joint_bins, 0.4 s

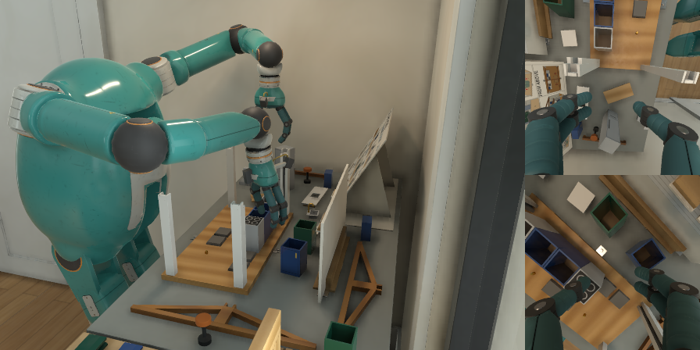R joints 86 41 -74 97 -98 79 -62, 467 -38 113, 11 10 -99, 73 -69 1, 62, tips 0 -40 145, 12 39 147, -12 39 147. L joints 101 81 -83 119 -74 84 -121, 381 250 225, 0 0 -100, -100 -1 0, 58, tips 0 38 146, 12 -36 146, -12 -37 147. Torso joints 487. Base. Camera 759 -970 584, -29 89 -35, 95 31 -1

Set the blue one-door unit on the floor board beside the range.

124 129 128 125 97 126 230 124 128 128 128 128 128 128 128 128 128 128 128 128 128 128 128 128 117 128 128 128 128 128 128 128 128 128 128 128 128 128
